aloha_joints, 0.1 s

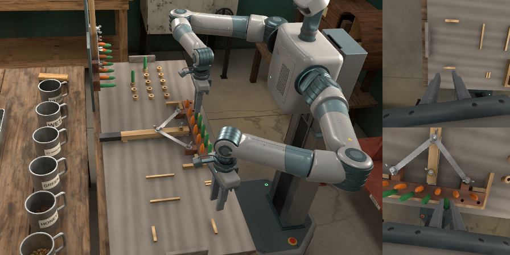R joints 86 27 -88 127 -92 93 -80, 445 -64 108, 0 0 -100, 0 -100 0, 15. L joints 115 75 -111 105 -83 91 -141, 517 514 180, 0 -1 -100, 19 -98 1, 34. Torso joints 743. Base. Camera 861 1321 1204, -21 -74 -64, -97 21 8
[2.012, 1.311, -1.938, 1.827, -1.446, 1.595, -2.454, 0.27, 1.508, 0.464, -1.530, 2.210, -1.610, 1.615, -1.394, 0.12, 0.743, 0.000, 0.000, 0.000]

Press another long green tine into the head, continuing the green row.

[2.008, 1.311, -1.940, 1.828, -1.449, 1.590, -2.454, 0.27, 1.478, 0.465, -1.561, 2.206, -1.659, 1.595, -1.398, 0.00, 0.746, 0.000, 0.000, 0.000]
